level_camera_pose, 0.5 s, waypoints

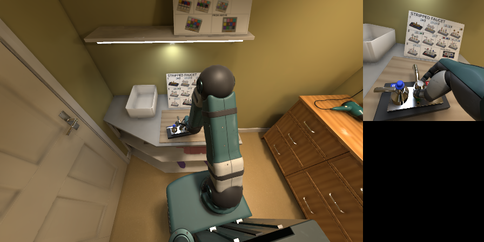R 0 715 530, -45 88 16, 32 0 95, 12, tips 15 28 125, 15 65 125, 6 44 64. Base. Head -12 52. Camera 821, 0 78 62, 100 0 0
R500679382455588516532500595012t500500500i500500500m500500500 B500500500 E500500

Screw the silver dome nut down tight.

R500679383455588515532500595018t500496500i500504500m500500501
